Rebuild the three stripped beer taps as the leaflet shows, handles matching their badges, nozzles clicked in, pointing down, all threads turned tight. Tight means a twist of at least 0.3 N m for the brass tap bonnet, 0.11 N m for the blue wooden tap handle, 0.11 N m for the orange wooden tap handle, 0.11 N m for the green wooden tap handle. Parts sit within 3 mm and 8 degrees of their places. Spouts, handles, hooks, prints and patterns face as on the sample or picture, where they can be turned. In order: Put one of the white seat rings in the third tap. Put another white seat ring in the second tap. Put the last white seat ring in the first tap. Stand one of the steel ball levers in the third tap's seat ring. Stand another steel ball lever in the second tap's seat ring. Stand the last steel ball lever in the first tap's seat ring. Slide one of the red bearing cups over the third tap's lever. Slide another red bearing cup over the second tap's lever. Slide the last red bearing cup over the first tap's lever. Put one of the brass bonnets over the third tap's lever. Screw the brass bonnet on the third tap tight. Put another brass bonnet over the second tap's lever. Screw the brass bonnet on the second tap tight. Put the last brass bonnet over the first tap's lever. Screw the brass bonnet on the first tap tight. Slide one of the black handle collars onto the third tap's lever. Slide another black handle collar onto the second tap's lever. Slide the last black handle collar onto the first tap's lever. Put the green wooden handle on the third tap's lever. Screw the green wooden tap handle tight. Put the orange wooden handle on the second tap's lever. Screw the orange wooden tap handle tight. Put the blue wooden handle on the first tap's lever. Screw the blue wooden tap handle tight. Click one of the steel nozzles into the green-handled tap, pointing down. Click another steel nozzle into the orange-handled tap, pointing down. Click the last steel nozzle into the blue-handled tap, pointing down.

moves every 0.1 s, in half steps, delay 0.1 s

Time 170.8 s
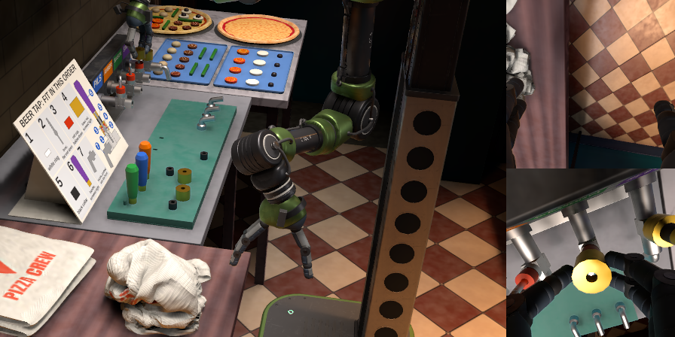C530 R425707780500600502540498592029t500476645i512522647m488522646e509641756 L521721545488598485599510487126t500575645i512426647m488426647e564674623

R502534499
R502528499
R504524499
R504516499
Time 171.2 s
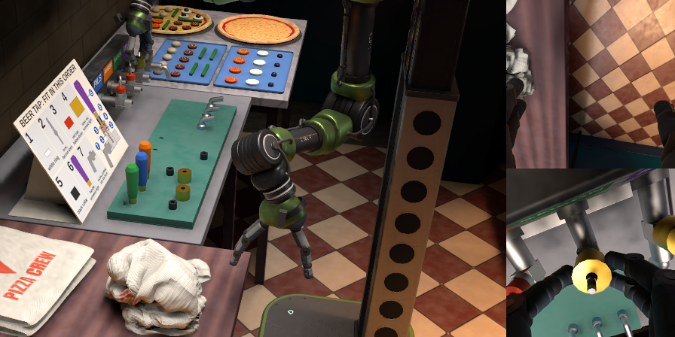C530 R425712780500600502540498592029t500476645i512522647m488522646e507639757 L521721545488598485599510487126t500575645i512426647m488426647e564674623

R504508499
R502502499
hold
hold
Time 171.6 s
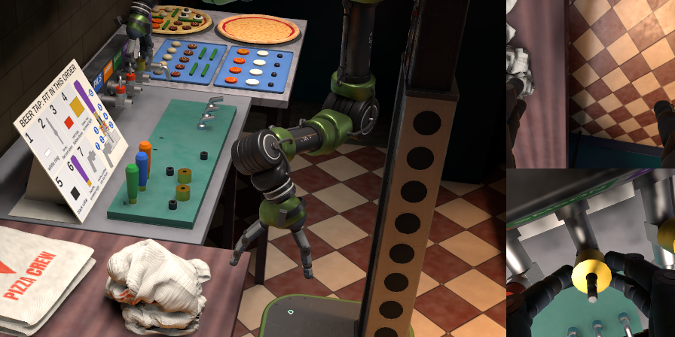C530 R425714780500600502540498592029t500476645i512522647m488522646e507639757 L521721545488598485599510487126t500575645i512426647m488426647e564674623

hold
R502500499500536500500
R502500499502572499500
R502500499500600500500
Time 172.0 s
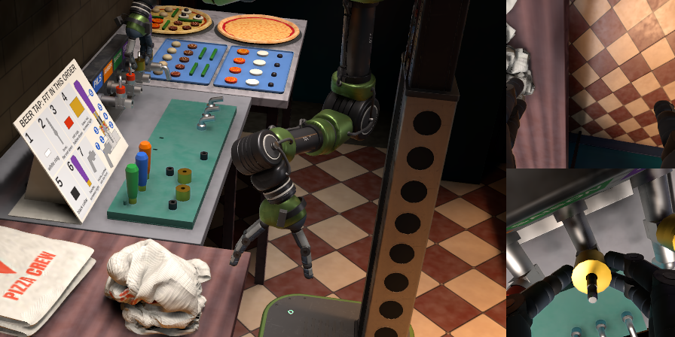C530 R425714780501600502555498584029t500476645i512522647m488522646e510643755 L521721545488598485599510487126t500575645i512426647m488426647e564674623

R504500499500608500500
R502500499501610502500
R502500499501604502500
R502500499501574502500
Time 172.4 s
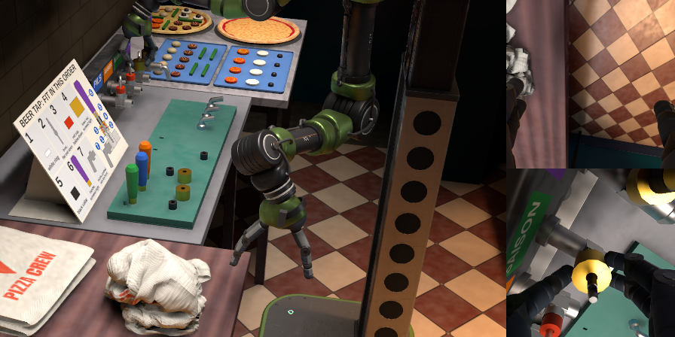C530 R425714780502600501594497535029t500476645i512522647m488522646e518653749 L521721545488598485599510487126t500575645i512426647m488426647e564674623

hold
hold
hold
hold
